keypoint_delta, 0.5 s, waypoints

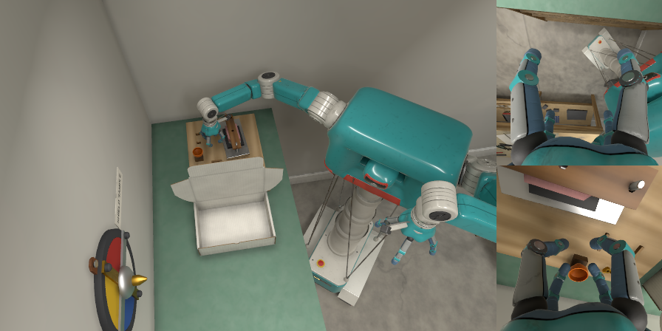R -194 1346 984, 0 100 0, -28 0 -96, 45, tips 0 -29 123, 30 0 123, 0 30 123, -30 0 123. L 388 923 348, 0 100 0, -85 0 53, 126, tips 0 73 123, 73 0 123, 0 -73 123, -73 0 123. Base. Camera 2310, -2 85 53, 100 2 0

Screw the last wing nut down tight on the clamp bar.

R467511426454500502547500500t500500500i500500500m500500500r500500500 L500500500 B500500500
